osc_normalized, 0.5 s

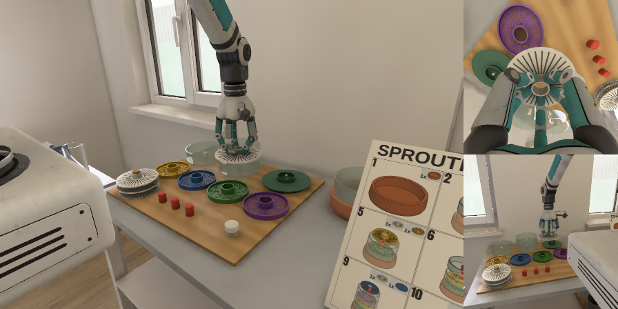R 626 147 163, -1 0 -100, 0 100 0, 28, tips 0 -22 146, 20 -7 146, 13 17 146, -13 17 146, -21 -7 146. Base. Camera 81 -346 434, 67 64 -36, 67 -74 -6

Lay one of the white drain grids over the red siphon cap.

[0.355, -0.651, -0.044, 0.000, 0.000, 0.000, 0.84, 0.000, 0.000, 0.000, 0.000, 0.000, 0.000, 0.000, 0.000, 0.000, 0.000, 0.000, 0.000, 0.000, 0.000, 0.000, 0.000, 0.000, 0.000]
